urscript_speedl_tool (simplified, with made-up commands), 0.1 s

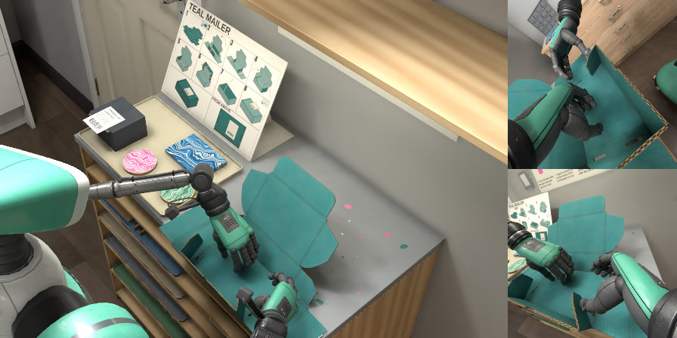R 22 1209 850, -43 64 64, 76 -12 64, 62, tips 14 9 124, 21 86 125, 4 86 126, -12 86 122, -27 88 109. L -45 1245 959, 5 100 3, -64 1 77, 36, tips 15 -21 125, 21 -71 126, 4 -72 125, -12 -73 122, -28 -75 109. Base. Camera 2083, 0 70 71, 100 -1 0

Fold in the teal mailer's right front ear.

right: speedl(in_tool([0.024, -0.013, 0.027, 0.00, 0.00, 0.00]), a=5)
right: rq_move(92)
right: set_thumb([0.000, 0.000, 0.000])
right: set_index([0.000, 0.000, 0.000])
right: set_middle([0.000, 0.000, 0.000])
right: set_ring([0.000, 0.000, 0.000])
right: set_little([0.000, 0.000, 0.000])
left: speedl(in_tool([0.000, 0.000, 0.000, 0.00, 0.00, 0.00]), a=5)
left: rq_move(159)
left: set_thumb([0.000, 0.000, 0.000])
left: set_index([0.000, 0.000, 0.000])
left: set_middle([0.000, 0.000, 0.000])
left: set_ring([0.000, 0.000, 0.000])
left: set_little([0.000, 0.000, 0.000])
set_base([0.000, 0.000, 0.00])
